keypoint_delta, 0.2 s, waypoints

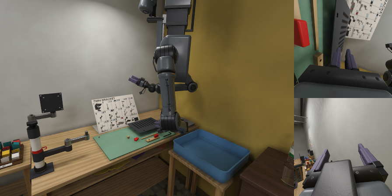R -136 182 1350, -91 -39 11, 14 -6 99, 94. L 94 539 1156, -57 27 78, -16 -96 22, 18. Base. Camera 1394, 1 26 97, 100 -2 0

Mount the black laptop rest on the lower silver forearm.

R500499500 L490543515500504500500504500 B500500500
